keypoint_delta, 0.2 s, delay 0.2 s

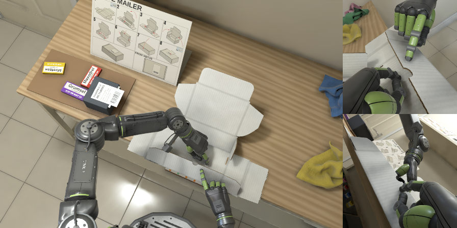R 155 1246 211, 6 67 74, -43 -65 63, 0, tips 33 78 95, 30 114 120, 5 40 64, -10 38 58, -22 38 54. L 88 1247 325, -6 99 -9, -91 -1 42, 0, tips 32 -78 95, 28 -109 122, 5 -40 64, -10 -37 59, -22 -37 55. Base. Camera 2058, 0 93 37, 100 0 0

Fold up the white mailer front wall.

R498490478486502499487502498i498495502m500500500r500500501l500500500 L501508498492499504492500504t500500501i499508503m500500500r500500500l500500500 B500500500
